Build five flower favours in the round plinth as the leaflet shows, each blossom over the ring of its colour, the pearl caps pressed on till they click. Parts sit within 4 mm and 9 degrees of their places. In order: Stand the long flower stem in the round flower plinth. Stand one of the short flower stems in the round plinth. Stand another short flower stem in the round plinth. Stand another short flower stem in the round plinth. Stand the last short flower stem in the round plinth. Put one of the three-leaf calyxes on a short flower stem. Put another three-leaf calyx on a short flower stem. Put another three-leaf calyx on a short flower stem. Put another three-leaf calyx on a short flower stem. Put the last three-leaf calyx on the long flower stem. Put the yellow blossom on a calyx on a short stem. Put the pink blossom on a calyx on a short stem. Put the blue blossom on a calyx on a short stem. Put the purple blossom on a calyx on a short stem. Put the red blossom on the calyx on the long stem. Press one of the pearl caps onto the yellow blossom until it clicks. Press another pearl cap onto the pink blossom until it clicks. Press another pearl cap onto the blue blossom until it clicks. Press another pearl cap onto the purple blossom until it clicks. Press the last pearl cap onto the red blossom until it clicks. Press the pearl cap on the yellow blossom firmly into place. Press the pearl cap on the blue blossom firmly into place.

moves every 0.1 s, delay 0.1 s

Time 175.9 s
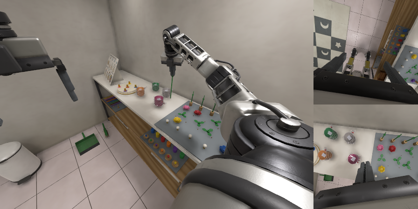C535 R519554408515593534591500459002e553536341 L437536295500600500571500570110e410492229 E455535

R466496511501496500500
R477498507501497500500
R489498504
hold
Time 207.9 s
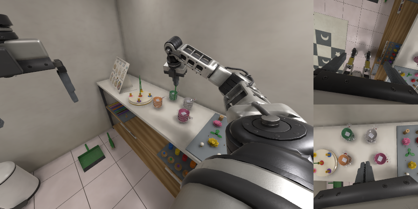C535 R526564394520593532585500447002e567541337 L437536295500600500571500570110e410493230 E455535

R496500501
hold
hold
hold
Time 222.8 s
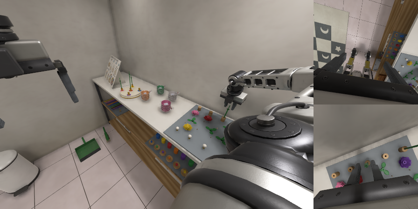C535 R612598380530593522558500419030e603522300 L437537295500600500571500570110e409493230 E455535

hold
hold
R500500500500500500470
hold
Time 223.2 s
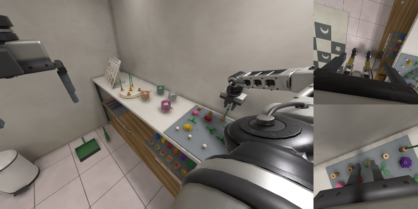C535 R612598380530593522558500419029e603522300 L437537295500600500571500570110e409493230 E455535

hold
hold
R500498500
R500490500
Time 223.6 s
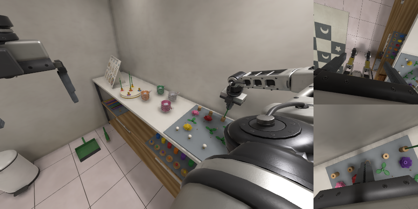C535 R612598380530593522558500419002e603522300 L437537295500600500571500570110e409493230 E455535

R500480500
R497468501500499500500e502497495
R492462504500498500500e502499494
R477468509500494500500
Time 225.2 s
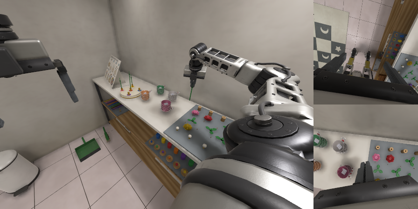C535 R552570403515593534592499462002e584535327 L437536295500600500571500570110e410493230 E455535

R479496508501494501500
R490498504
hold
R500500500
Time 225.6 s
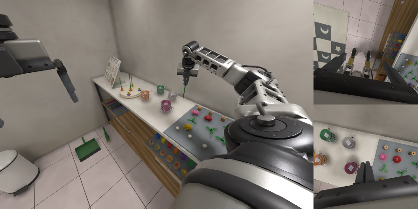C535 R546569405512593536594500467002e580537329 L437536295500600500571500570110e410493230 E455535

hold
B501500500
B506500500
B515500500
B526500500
B537500500
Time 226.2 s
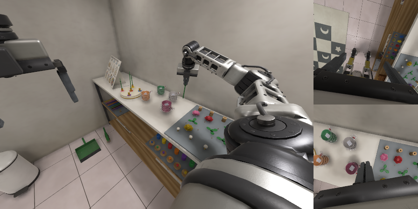C534 R546569405512593536594501467002e578537331 L437536295500600500571500570110e408493231 E455535

R499501501499500499500 B546500500
B553500500
B558500500
B562500499
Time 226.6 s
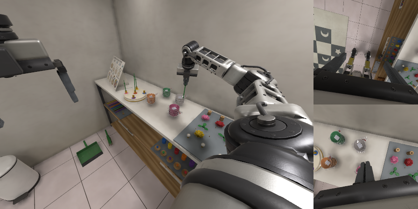C535 R546569405513593535594500467002e577537332 L437536295500600500571500570110e407493232 E455535

B565500499
B566500500
B565500500
B561500500
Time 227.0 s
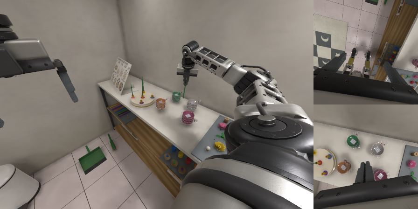C535 R546569405513593535594499467002e577537332 L437536295500600500571500570110e407493232 E455535

B556500500
B550500500
B542500500
B533500500
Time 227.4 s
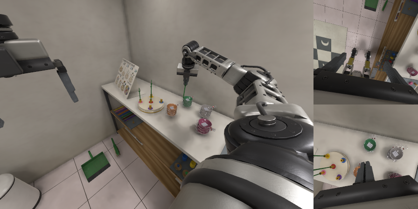C535 R546569405513593535594499467002e578537331 L437536295500600500571500570110e408493231 E455535

B524500500
B513500500
hold
hold
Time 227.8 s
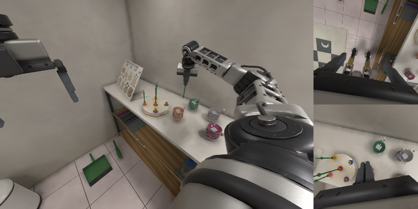C535 R546569405513593535594499467002e580537329 L437536295500600500571500570110e410493229 E455535

hold
hold
hold
hold
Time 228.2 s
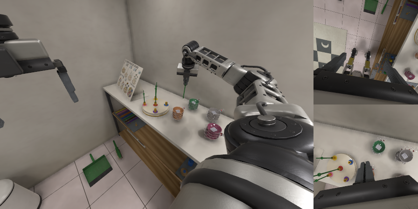C535 R546569405513593535594500467002e580537330 L437536295500600500571500570110e410493229 E455535

hold
R494491502500498500500
R486485505500496500500
R472493510500491500500
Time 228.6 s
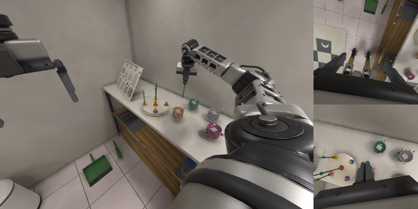C535 R543565406512593535595500470002e576538332 L437536295500600500571500570110e410493230 E455535

R459506515500487500500
R456517516501487500500
R462523514501488500500
R476525509501492500500
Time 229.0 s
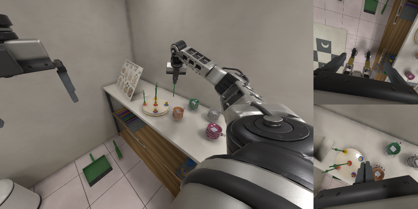C535 R526572413505593537599500489002e564543338 L437536295500600500571500570110e410493229 E455535

R488524505501496500500
R496518502
R499511500
R500507499
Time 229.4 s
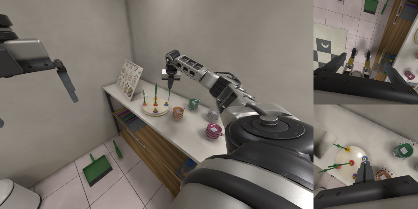C535 R522580414503593538600500492002e563545338 L437536295500600500571500570110e410493230 E455535

R500505500
R501503500
hold
R500500500
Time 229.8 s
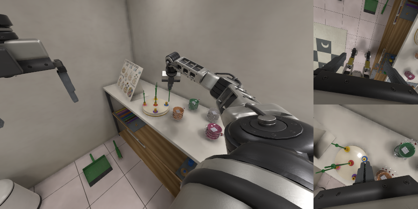C535 R522581414503593538600500492002e564545337 L437536295500600500571500570110e410493230 E455535

hold
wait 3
R496501506
R492502513
R491505513
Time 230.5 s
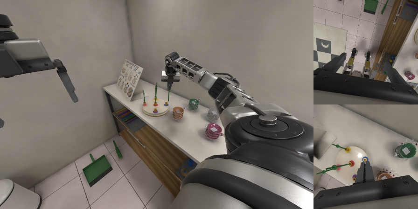C535 R521582417503593537600500492002e560546339 L437536295500600500571500570110e410493230 E455535

R493508510500500500500
R497508506
R499506502
R500505500
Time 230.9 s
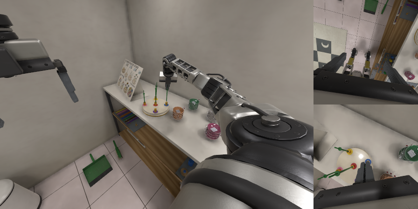C535 R519585420503593537600500492002e556547340 L437536295500600500571500570110e410493230 E455535

R500504499
R500504500
R500505500
R500508500
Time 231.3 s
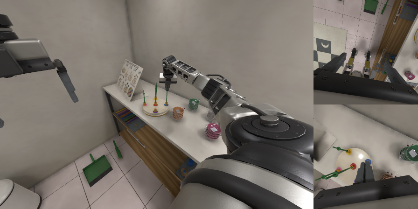C535 R519587419503593537600500492002e556548340 L437536295500600500571500570110e410493230 E455535

R501511500
R500513500
R500512500
R500507500
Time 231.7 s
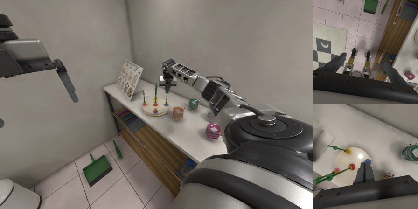C535 R519592419503593537600500492002e557549339 L437536295500600500571500570110e410493230 E455535

R500503500
hold
hold
R500501500500500500528
hold
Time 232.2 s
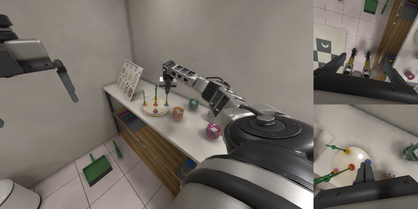C535 R519593419503593537600500492017e557549339 L437536295500600500571500570110e410493230 E455535

hold
hold
R500494500
R500485500
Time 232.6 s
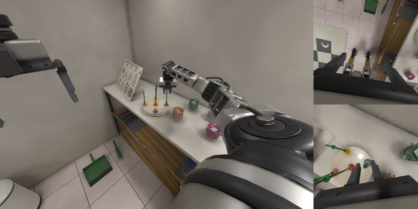C535 R519592419503593537600500492030e557549339 L437536295500600500571500570110e410493229 E455535

R505476498500501500500
R515470494500503500500
R528474488500506500500
R539485483500509500500
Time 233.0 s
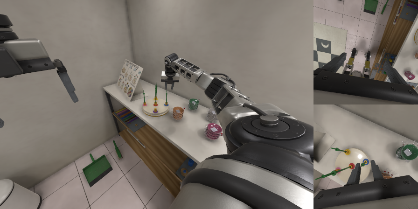C535 R526580417505593538599500487030e563545338 L437536295500600500571500570110e410493230 E455535

R546494481499511501500
R548497480499511501500
R547499479500511500500
R547500479500511500500
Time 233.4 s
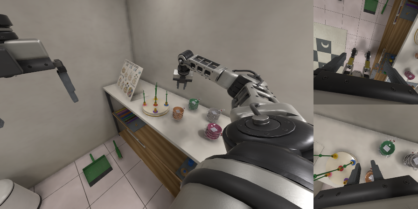C535 R546579408511593536596500471030e581539329 L437536295500600500571500570110e410493230 E455535

R547500480499511500500
R547500480499511500500
R547500479499511500500
R548500479499511500500e520475472
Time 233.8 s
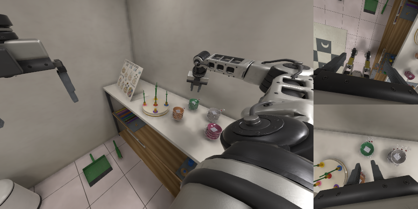C535 R567579398517593533589500455030e593526317 L437536295500600500571500570110e410493230 E455535

R547500480500510500500e517482474
R545500481500510500500e514483475
R537500483500509500500e510486480
R527500488500506500500
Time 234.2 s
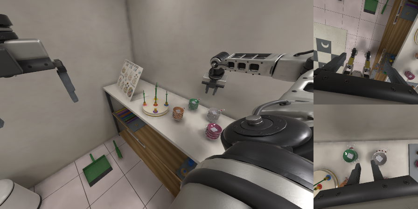C535 R586579390521593531581500442030e599519306 L437536295500600500571500570110e409493230 E455535

R516500493499504500500
hold
hold
hold
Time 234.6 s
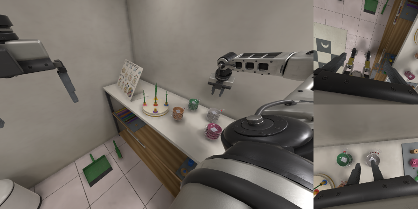C535 R590579388522593529579500439030e600517304 L437536295500600500571500570110e409493230 E455535

B498500500
B492500500
B484500500
R501500499 B475500500
